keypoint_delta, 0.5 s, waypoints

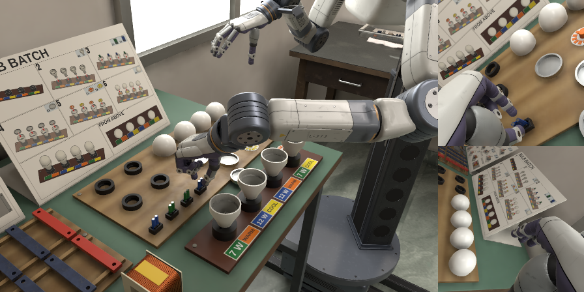R 52 371 1031, -30 94 -15, -84 -34 -43, 96, tips 15 -12 123, 21 106 124, 4 106 125, -13 107 122, -28 104 102. L -34 491 626, -6 100 4, 81 7 -58, 6, tips 15 -32 125, 15 -62 126, 6 -44 74, -10 -40 66, -22 -39 60. Base. Camera 1358, 1 55 84, 100 -1 0

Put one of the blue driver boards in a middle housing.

R499500501t500500500 L500504500496500503504500497t500491500i502509500m500500500r500500499l501500500 B501499500
